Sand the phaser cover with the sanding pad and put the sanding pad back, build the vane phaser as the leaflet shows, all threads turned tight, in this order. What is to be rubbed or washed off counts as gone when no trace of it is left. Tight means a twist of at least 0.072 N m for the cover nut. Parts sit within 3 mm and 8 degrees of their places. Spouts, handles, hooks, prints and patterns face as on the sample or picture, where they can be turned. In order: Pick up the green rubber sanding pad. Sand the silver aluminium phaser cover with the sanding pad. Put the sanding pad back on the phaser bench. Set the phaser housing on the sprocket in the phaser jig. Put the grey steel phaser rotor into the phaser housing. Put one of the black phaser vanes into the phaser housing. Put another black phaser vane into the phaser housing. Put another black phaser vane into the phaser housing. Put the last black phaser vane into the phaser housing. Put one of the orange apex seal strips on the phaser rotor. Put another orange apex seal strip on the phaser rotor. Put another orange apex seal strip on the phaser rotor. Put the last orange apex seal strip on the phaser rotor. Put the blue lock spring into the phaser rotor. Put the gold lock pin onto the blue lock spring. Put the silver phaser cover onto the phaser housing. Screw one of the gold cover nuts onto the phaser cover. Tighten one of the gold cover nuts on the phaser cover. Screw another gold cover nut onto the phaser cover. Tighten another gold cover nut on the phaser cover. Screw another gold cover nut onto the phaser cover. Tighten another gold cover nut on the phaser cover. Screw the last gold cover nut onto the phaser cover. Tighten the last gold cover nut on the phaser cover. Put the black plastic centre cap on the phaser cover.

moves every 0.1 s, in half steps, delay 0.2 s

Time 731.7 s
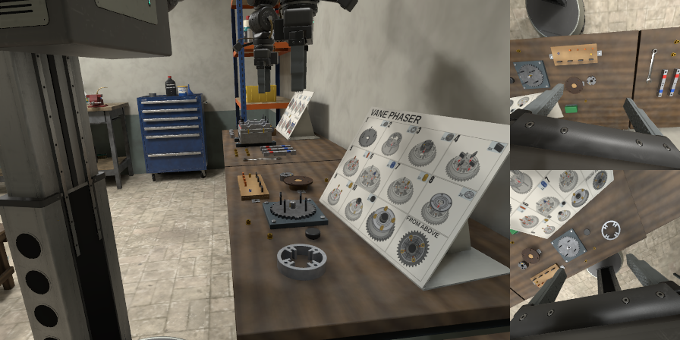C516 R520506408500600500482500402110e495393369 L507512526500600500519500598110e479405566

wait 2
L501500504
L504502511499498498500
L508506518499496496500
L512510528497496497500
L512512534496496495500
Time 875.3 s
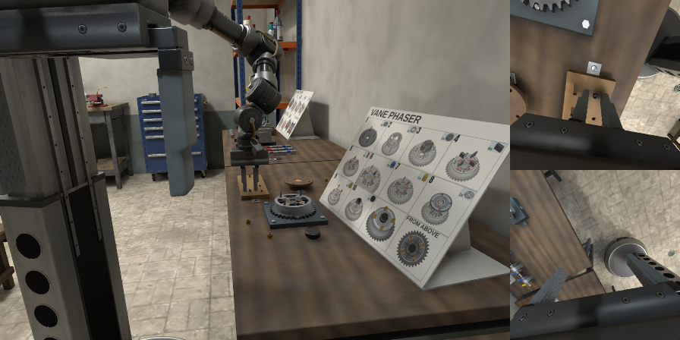C516 R473517300500600500400500510110e427427267 L493583484500600500401500489022e508481536

L500500500500498500496
L500500500500500500500
hold
L500498500500500500497
hold
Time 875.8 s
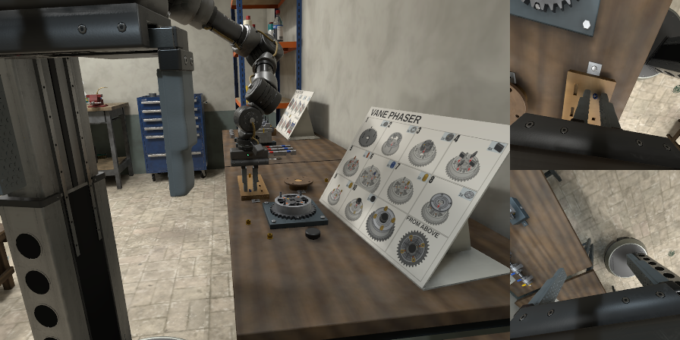C516 R473517300500600500400500510110e427427267 L493583484500600500401500489018e508481536

L500500500500500500497
hold
L500500500500500500497
hold
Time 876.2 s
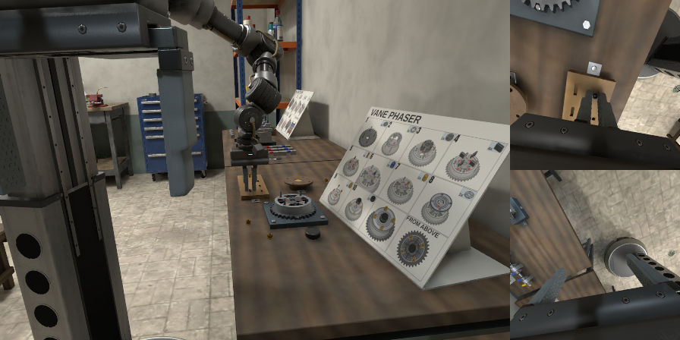C516 R473517300500600500400500510110e427427267 L493583484500600500401500489012e508481536

L500500500500500500497
hold
hold
hold
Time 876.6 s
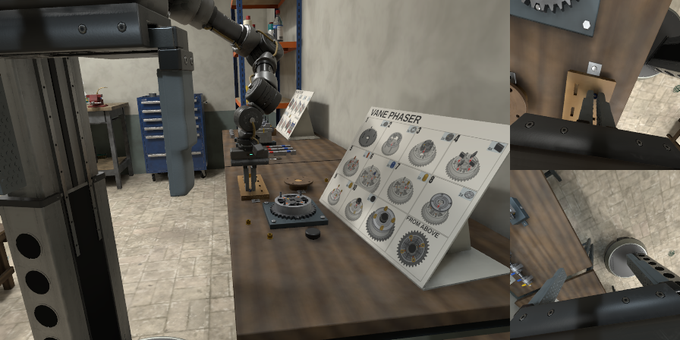C516 R473517300500600500400500510110e427427267 L493583484500600500401500489007e508481536

L500490500
L501478497
L509460489500494500500
L518448477500488500500
L533448459500476500500
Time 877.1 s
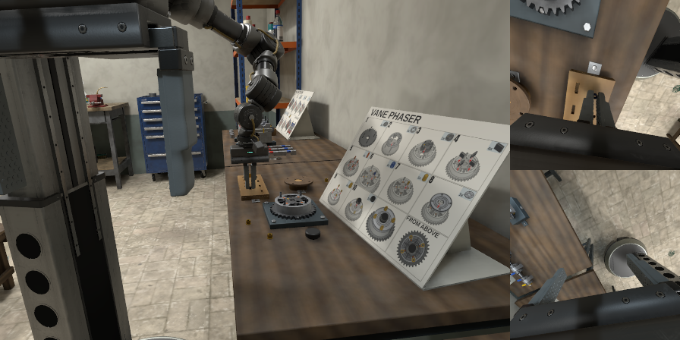C516 R473517300500600500400500510110e427427267 L493580484500600500401500488007e508480536

L546458442500468500500
L554472431500462500500
L556484428500462500500
L556492430502460499500
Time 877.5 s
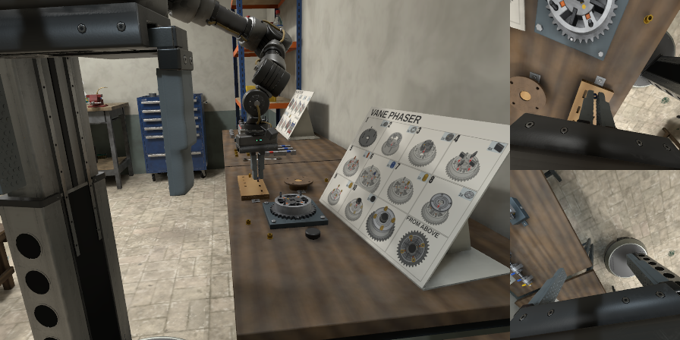C516 R472517300500600500400500510110e427427267 L501571475500600500404500471007e515475530

L556496430502460499500e529496429
L556498430500460500500e525496430
L556500430500462500500
L553500433500464500500
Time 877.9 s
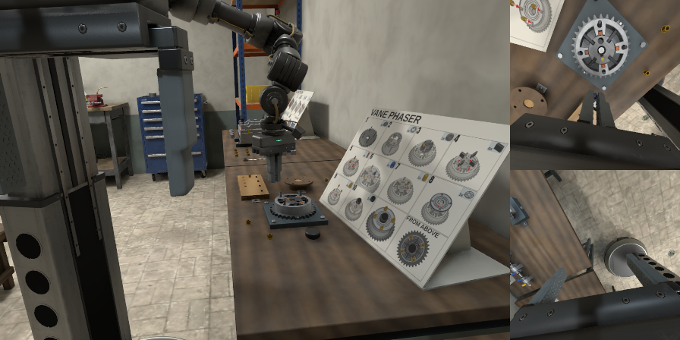C516 R473517300500600500400500510110e427427267 L512569460500600500416500445007e521474516

L548502437499466498500
L537514454499472498500
L524526471500482500500
L513530487
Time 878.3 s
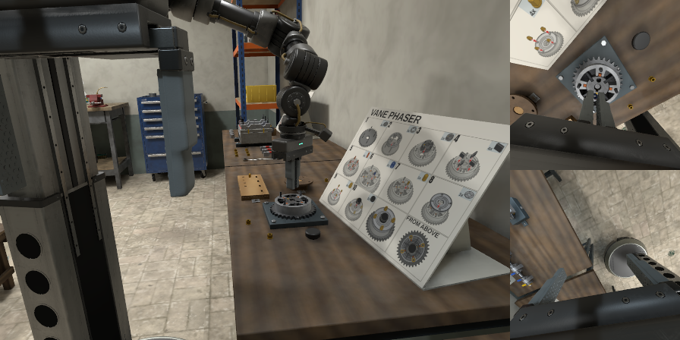C516 R473517300500600500400500510110e427428267 L522570446500600500433500426007e524474502

L505524496
L501514502499500498500
hold
hold
